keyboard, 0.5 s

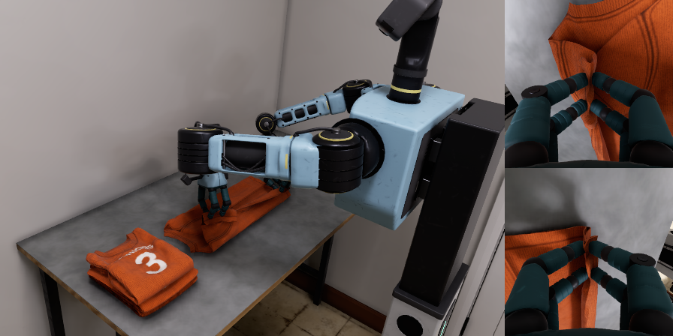R 153 703 1262, 33 91 -26, 72 -41 -55, 0, tips 18 -9 128, 19 7 127, -19 9 128, -19 -7 127. L -54 678 1039, 13 96 -25, -55 28 79, 0, tips 19 9 128, 19 -7 127, -19 -8 128, -19 8 128. Base. Camera 747, 3 45 89, 100 -8 0

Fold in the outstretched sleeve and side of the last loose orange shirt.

R> a6 f11 w4 k2 l3 L> a18 f25 w13 k3 e8 l3
